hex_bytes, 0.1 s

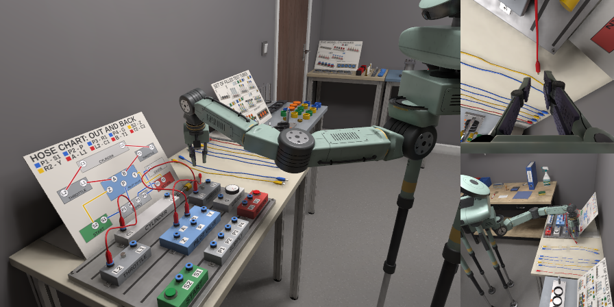R -127 492 1088, -2 95 32, -100 1 -9, 24. Base. Camera 579, -1 40 92, 100 3 0

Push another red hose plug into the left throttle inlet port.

81E8018748017F07F2CCF800800800
